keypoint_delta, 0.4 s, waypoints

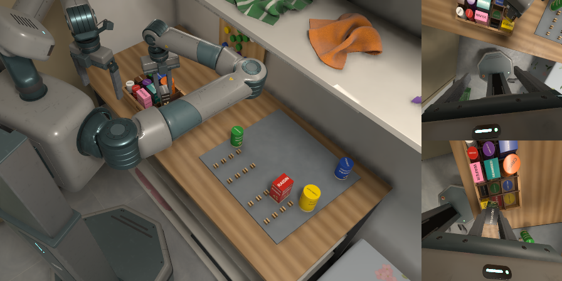R -173 967 997, 0 100 0, 94 0 33, 34. L -355 838 881, 0 100 0, 89 0 -46, 128. Base. Camera 1177, 0 79 62, 100 0 0

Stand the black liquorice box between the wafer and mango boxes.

R441502530512501489487501516 L499500500501500500501500500 B500500500
